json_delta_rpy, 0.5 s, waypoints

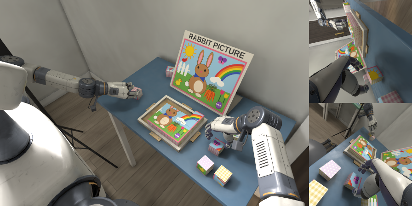R 539 -231 920, 0 0 -100, -1 100 0, 54, tips 15 12 124, 24 81 125, 6 81 125, -10 41 66, -21 39 59. L 516 248 922, 84 19 -50, -22 97 0, 53, tips 15 -13 124, 23 -80 125, 6 -81 125, -10 -40 66, -21 -39 60. Base. Camera 127 -376 1588, 44 52 -73, 69 -72 -10

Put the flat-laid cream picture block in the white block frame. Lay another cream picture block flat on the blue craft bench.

{"right": {"position": {"x": -0.2, "y": -1.3, "z": -24.6}, "rotation": {"roll": -0.1, "pitch": 0.5, "yaw": 0.0}, "grip": 0.57, "thumb": {"thumb_x": 0.1, "thumb_y": -0.7, "thumb_z": 0.0}, "index": {"index_x": 0.0, "index_y": 0.0, "index_z": -0.1}, "middle": {"middle_x": 0.1, "middle_y": 0.0, "middle_z": 0.0}, "little": {"little_x": -0.5, "little_y": 0.0, "little_z": 0.2}}, "left": {"position": {"x": 13.0, "y": 4.1, "z": -39.2}, "rotation": {"roll": 0.0, "pitch": 0.0, "yaw": 0.2}, "thumb": {"thumb_x": 0.6, "thumb_y": 0.4, "thumb_z": 0.0}, "index": {"index_x": -0.1, "index_y": 0.5, "index_z": 0.0}, "middle": {"middle_x": 0.0, "middle_y": 0.4, "middle_z": 0.0}, "ring": {"ring_x": 0.0, "ring_y": 0.0, "ring_z": -0.1}, "little": {"little_x": 0.6, "little_y": -0.1, "little_z": -0.8}}}
